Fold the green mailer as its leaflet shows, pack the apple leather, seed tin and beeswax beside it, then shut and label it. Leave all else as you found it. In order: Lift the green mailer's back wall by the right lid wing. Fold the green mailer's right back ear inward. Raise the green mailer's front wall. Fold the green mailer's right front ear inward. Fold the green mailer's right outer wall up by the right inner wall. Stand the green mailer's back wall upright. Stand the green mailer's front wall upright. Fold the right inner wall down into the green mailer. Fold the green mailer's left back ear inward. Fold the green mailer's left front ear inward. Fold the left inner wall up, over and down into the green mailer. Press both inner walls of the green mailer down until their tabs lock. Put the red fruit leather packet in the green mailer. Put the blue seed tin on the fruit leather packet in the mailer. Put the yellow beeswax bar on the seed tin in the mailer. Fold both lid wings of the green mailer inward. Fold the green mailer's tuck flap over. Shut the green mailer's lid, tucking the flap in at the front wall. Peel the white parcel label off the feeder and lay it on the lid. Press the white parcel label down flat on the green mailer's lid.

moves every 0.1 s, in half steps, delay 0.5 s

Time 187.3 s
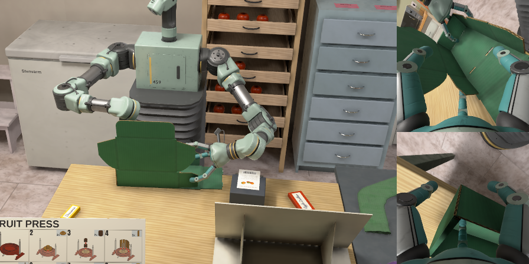C531 R440781659494600496599505491104t500440647i551530647m447530647e380726693 L503762639410539520532528591126t500571647i561465647m439463647e572755693

R495526510 L503526498454482503500t500496500i498502500m506503501
L510516472473470503500i496503500
L507508452489462502500i496502500m505502500
L494502454498466501500t500498500i496502500m500499500
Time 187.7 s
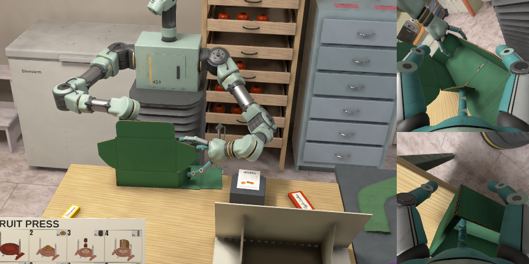C531 R440781659494600496599505491104t500440647i551530647m447530647e380726693 L501760649413535535544523587134t500574647i563463647m433461646e572756693

L475500469503476501500t500495501i491505501m509505501
L457500485503486501500t500480502i473515500m527516501
Rm511495503 L444498498503494501500t500466500i458524494m545526495
L431498507t500475500i470517496m532518497
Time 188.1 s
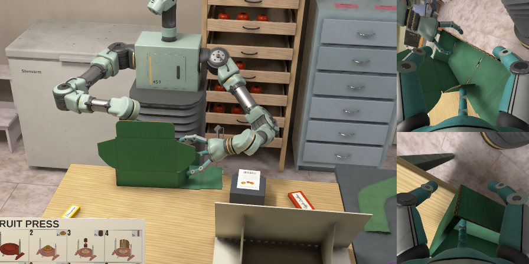C531 R440781659494600496599505491104t500440647i551530647m447530646e380726693 L501765650411541519539546580123t500569647i560466647m439465647e577763701

L416498510t500486498i482511493m522512493
Rm512496503 L406500509t500499499i498501498m504502497
Rm512496502 L400500508t500513501i517490504m485491503
L415500505t500502500i516491505m486491504
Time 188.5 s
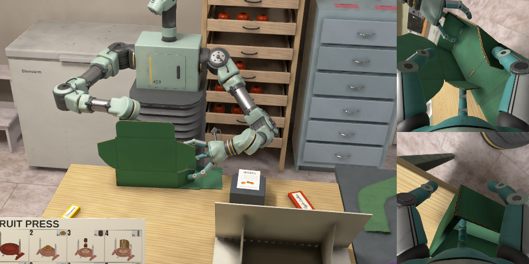C531 R440781659494600496599505491104t500440647i551530647m447530646e380726693 L499766643409541506526547585106t500565647i549472647m447470648e575766702

L443498504t500509500i523487504m478487504
Rm512495502 Lt500514499i522487501m474485500
L491498501t500528498i525486500m466480497
L519498500t500535496i524486499m463478493
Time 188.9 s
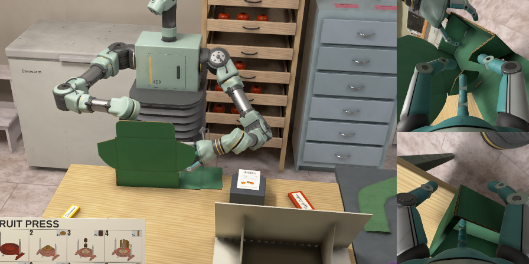C531 R440781659494600496599505491104t500440647i551530647m447530646e380726693 L487766644409541505525546585040t500540647i518489641m480489642e569768700

Rm513494503 L556494497t500529495m469481492e530494509
L589490494t500523494m477485491
L614488492t500520493
L605488493m483485490
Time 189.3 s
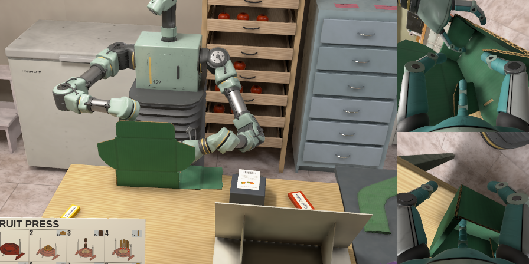C531 R439781659494600496599505491104t500440647i551530647m447531646e380726693 L477766645409541505525546585081t500550647i541476647m459477647e562770697

L572492496m486486491
Rm514493503 Lt500501500m497494498
Rm514494502 Lt500489505m512507506
Rm514494502 Lt500487505m516511507
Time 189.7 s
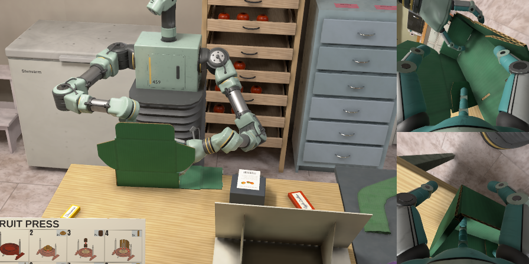C531 R439781659494600496599505491104t500440647i551530647m447532646e380726693 L482765645409540505525546585132t500572647i564463646m433465647e566770699

Lm513509505
hold
Lm503502501
Rm514494502 Lm501501501
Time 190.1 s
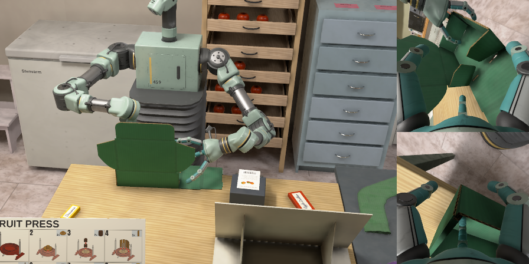C531 R440781659494600496599505491104t500440647i551530647m447530647e380726693 L496764644409540505525546585142t500588641i565462646m418451639e574766701

hold
L508498512496500501500t500496500i493504500m507504500
L530500538486498504500t500488500i489506500m511507500
L553502566476498506500i489506500m511506500
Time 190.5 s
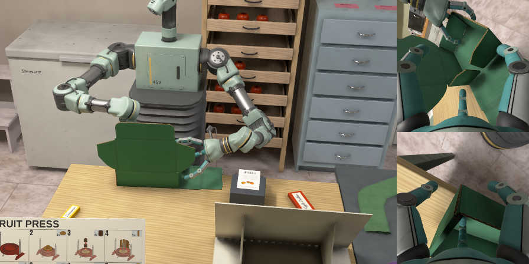C531 R440781659494600496599505491104t500440647i551530647m448530646e380726692 L496764644409540505525546585136t500575646i565462646m434461646e574766701

L564508587467496507500t500491500i495503500m505503500
Rm514493502 L562510596459496510500t500495500i496502500m504502500e565546622
L555516595456496510500t500501502i491505501m509505501e555546629
L550522592454498511500t500505500i498501500m502501500e543544632
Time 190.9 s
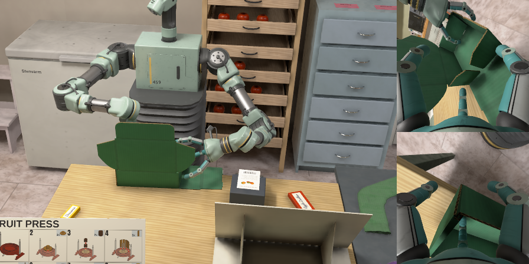C531 R440781659494600496599505491104t500440647i551530647m448530646e380726692 L497764644409540504525547585128t500573646i562464646m438464647e574766701

L546528585454498511500t500499500
L543534577454498511500t500493500i494504500m506504500
L540540569454496511500t500495500i501499500m499499500
L539548560454496511500
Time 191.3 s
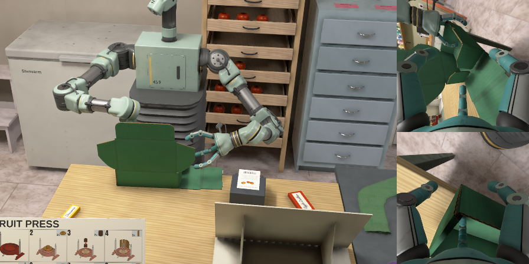C531 R440781659494600496599505491104t500440647i551530647m448530646e380726693 L506765657407536495520563575108t500562646i554469646m446469646e584772716

L536556551454496511500
L533562540454496511500
L530568531453496512500
Rm515494502 L529574522453496512500i501500500m499500500
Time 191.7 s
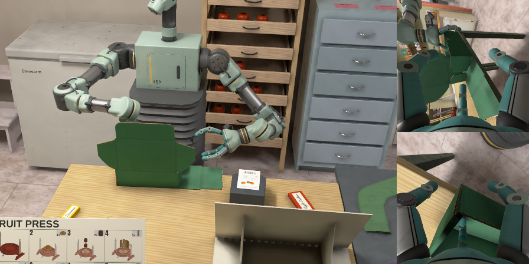C531 R440781659494600496599505491104t500440647i551530647m448530646e380726693 L514770670405528485515581557099t500560647i549472647m451472647e590779738

L525582512454496511500e453538549
L521582499456496510500
L514576481462496508500
L507560462471498507500
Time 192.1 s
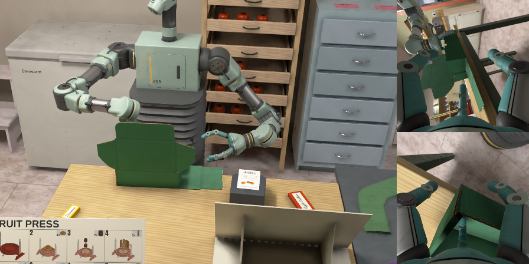C531 R440781659494600496599505491104t500440647i551530647m448530646e380726693 L520778678404517477509593534103t500560647i551470647m449470647e589785757

L501536440
L496502436491498501500
L496456450
L494420476
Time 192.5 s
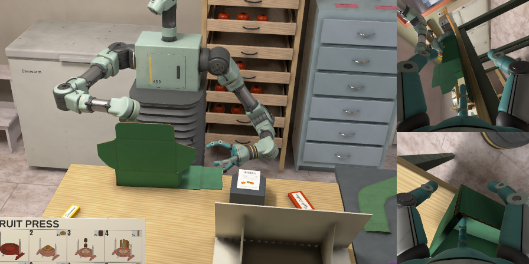C531 R440781659494600496599505491104t500440647i551530647m448530646e380726693 L524791680404505472502599510104t500560647i552470647m448470647e583790766

L488396493501500494500e518486484
L479388501503502491500
L467388505505504482500
Rm515493502 L458396498505508475500
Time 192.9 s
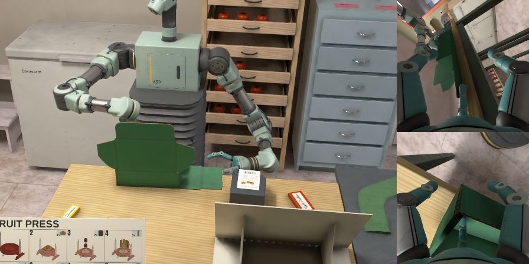C531 R440781659494600496599505491103t500440647i551530647m448530646e380726693 L525796671404499471499600500104t500560647i552470647m448470647e579793759

L455406486506514470500m500498500
L455420467506520465500m500497500
L459434448506526465500
L460444431506530465500
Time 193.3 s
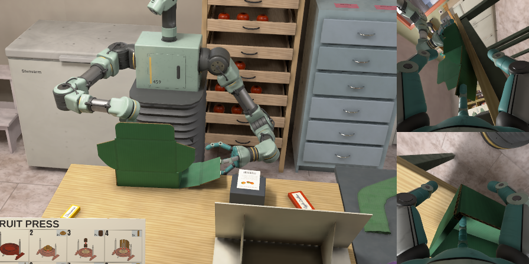C531 R440781659494600496599505491104t500440647i551530647m448530646e380726693 L523781669404503471503600501103t500560647i552470647m448472647e581791756

L461454418504530469500m499498500
L460460409502530470500e466416341
L458464403500528474500
L462468412500524478500m498498499
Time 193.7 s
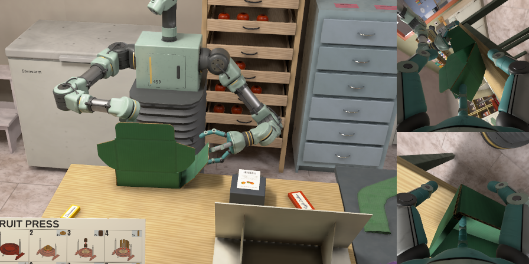C531 R440781659494600496599505491104t500440647i551530647m448530646e380726692 L516767666404520479519598504103t500560647i552470647m449471647e588783744

L473476441500516486500
hold
L493492490
L496496498499500498500i495500500m499499500
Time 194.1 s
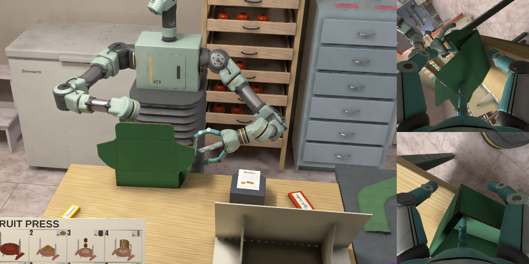C531 R440781659494600496599505491103t500440647i551530647m448530646e380726693 L510761654407536496536593501103t500560647i552470647m449470647e589769719

Li494500500
L496498498i493500500m499500500
Rm516494502 L498498489499502498500
L499498479501506497500i492500501m500500501
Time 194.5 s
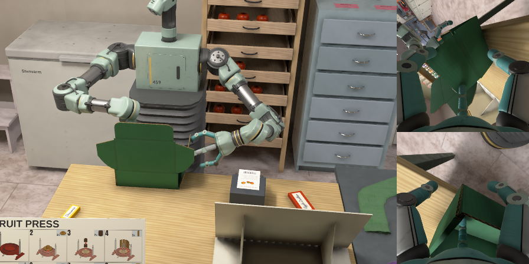C531 R440781659494600495599505491104t500440647i551530647m448530646e380726693 L507758645410543505543590498107t500560647i556470646m448469646e582760703

L478496481500506493500i491500501m501501501
L449496491500504488500
Rm517495502 L431498500498500482500i490500501m501501500
L427502505498498475500
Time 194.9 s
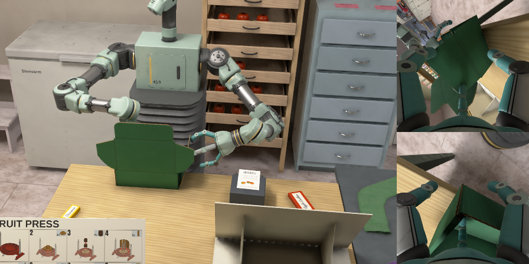C531 R440781659494600496599505491104t500440647i551530647m447530646e380726692 L506757644410544505544590497107t500560647i556470646m447469646e582759702

L436504504497498466500i489503501
L444508503497498459500
L453512502495498456500i488504501
L458516501494498451500i488504501
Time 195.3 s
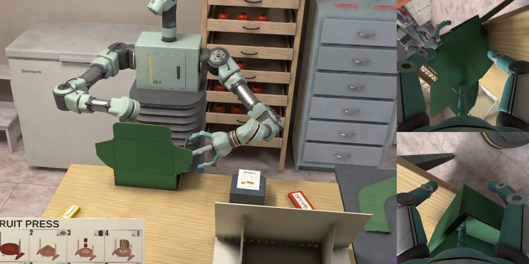C531 R440781659494600496599506491104t500440647i551530647m447529646e380726693 L503757642412547508547588496107t500560647i555468646m448470647e579756698

Rm518495502 L464520500494498451500i487504501
L468524499494498451500i486505500
Rm519496501 L475528498494498451500m501500500
L480532499494498451500i486504500
